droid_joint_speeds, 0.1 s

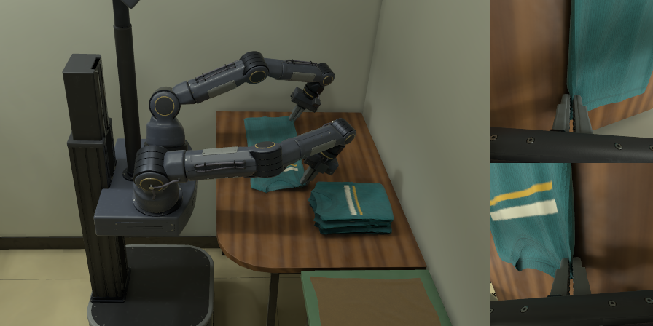R joints 0 81 56 40 122 -110 -52, 550 -41 23, -45 0 -89, 89 0 -45, 4. L joints 2 67 -43 38 8 99 66, 549 388 22, -45 3 -89, -89 0 46, 4. Torso joints 411. Base. Camera 267 -1585 1163, 4 82 -57, 100 -3 3

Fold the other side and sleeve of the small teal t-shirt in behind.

[0.00, 0.00, 0.00, -0.01, 0.00, -0.01, -0.01, 0.80, 0.01, 0.01, 0.00, -0.01, 0.00, 0.01, 0.00, 0.80, 0.000, 0.000, 0.000, 0.00]
